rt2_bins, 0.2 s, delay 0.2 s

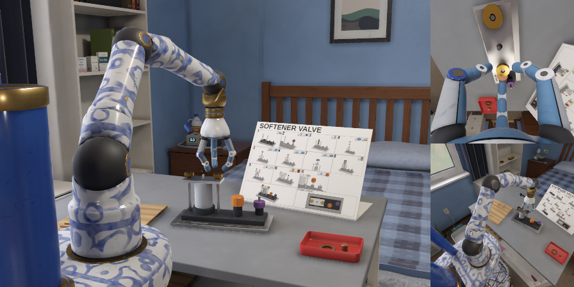R 597 5 181, 0 0 -100, 87 -49 0, 41, tips 0 -28 146, 24 14 146, -25 14 146. Base. Camera -643 -573 510, 89 42 -19, 42 -91 -2

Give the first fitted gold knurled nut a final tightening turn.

0 128 127 120 128 128 130 181 128 128 128 128 128 128 128 128 128 128 128 128
